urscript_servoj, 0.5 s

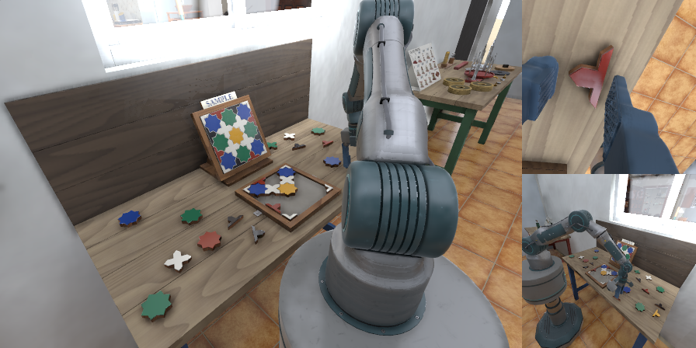R joints 36 58 80 -17 50 -142, 503 -407 43, -22 -11 -97, -85 -46 24, 46. Torso joints 245. Base. Camera -172 272 611, 78 -31 -55, -40 -92 -4
servoj([0.6247, 1.0039, 1.3979, -0.2883, 0.8715, -2.4849])
rq_move(125)
set_torso([0.245])
set_base([0.000, 0.000, 0.0000])

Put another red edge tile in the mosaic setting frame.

servoj([0.6247, 1.0391, 1.3861, -0.2946, 0.8478, -2.4758])
set_base([0.000, 0.000, 0.0001])
